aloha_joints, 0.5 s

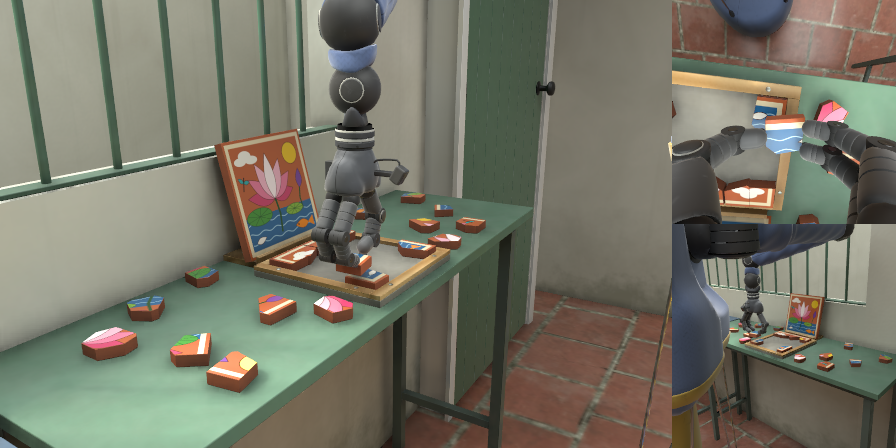R joints 96 40 -111 117 -72 -5 112, 656 -182 866, 2 1 -100, 59 81 1, 39, tips 0 -31 159, 15 30 160, -15 30 160. Torso joints 716. Base. Camera 753 712 1189, -7 -96 -28, -100 8 -2
[1.680, 0.694, -1.941, 2.041, -1.258, -0.080, 1.948, 0.26, 0.000, -0.031, 0.159, 0.015, 0.030, 0.160, -0.015, 0.030, 0.160, 0.716, 0.000, 0.000, 0.000]

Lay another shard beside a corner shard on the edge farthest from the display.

[1.674, 0.810, -1.959, 2.166, -1.267, -0.128, 2.139, 0.16, 0.000, -0.023, 0.156, 0.015, 0.023, 0.157, -0.015, 0.024, 0.158, 0.716, 0.000, 0.000, 0.000]
